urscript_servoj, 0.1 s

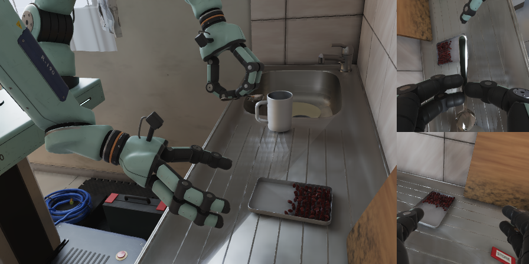R joints 2 47 0 129 157 75 -139, 718 -167 116, 91 13 -39, 18 -98 10, 136, tips 0 -80 177, 15 78 178, -15 78 178. L joints -18 35 -15 106 26 20 -42, 709 90 177, 39 -37 -84, -88 10 -46, 0, tips 0 13 159, 15 -8 160, -15 -8 160. Torso joints 541. Camera 865 -605 469, -32 82 -47, 94 31 -11
servoj([0.0353, 0.8290, -0.0055, 2.2563, 2.7425, 1.3086, -2.4235]) # right
rq_move(27) # right
set_thumb([0.000, -0.080, 0.177]) # right
set_index([0.015, 0.078, 0.178]) # right
set_middle([-0.015, 0.078, 0.178]) # right
servoj([-0.3077, 0.6076, -0.2584, 1.8502, 0.4563, 0.3526, -0.7325]) # left
rq_move(255) # left
set_thumb([0.000, 0.013, 0.159]) # left
set_index([0.015, -0.008, 0.160]) # left
set_middle([-0.015, -0.008, 0.160]) # left
set_torso([0.541])

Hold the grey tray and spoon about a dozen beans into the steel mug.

servoj([-0.0141, 0.9143, 0.0108, 2.1910, 2.7822, 1.3494, -2.4479]) # right
rq_move(28) # right
servoj([-0.2744, 0.5894, -0.2391, 1.8653, 0.4926, 0.3274, -0.7265]) # left
rq_move(254) # left
set_thumb([0.000, 0.011, 0.158]) # left
set_index([0.015, -0.007, 0.160]) # left
set_middle([-0.015, -0.005, 0.158]) # left
